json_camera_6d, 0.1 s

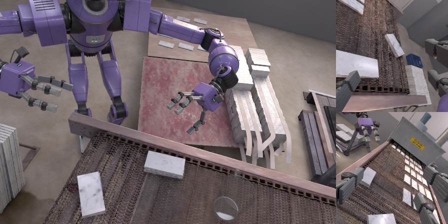R -325 -58 828, 93 34 12, -3 41 -91, 101. L 50 35 993, -72 67 -18, -48 -67 -57, 117. Camera 942, 14 -67 -73
{"right": {"position": [-0.325, -0.058, 0.828], "rotation": [0.357, -0.845, -0.398, -0.034, 0.414, -0.910], "gripper": 0.101}, "left": {"position": [0.050, 0.035, 0.993], "rotation": [0.501, 0.320, -0.804, -0.484, -0.667, -0.566], "gripper": 0.117}}

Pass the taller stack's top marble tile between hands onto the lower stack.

{"right": {"position": [-0.325, -0.059, 0.828], "rotation": [0.355, -0.846, -0.397, -0.034, 0.413, -0.910], "gripper": 0.101}, "left": {"position": [0.049, 0.058, 0.998], "rotation": [0.518, 0.422, -0.744, -0.504, -0.552, -0.664], "gripper": 0.113}}
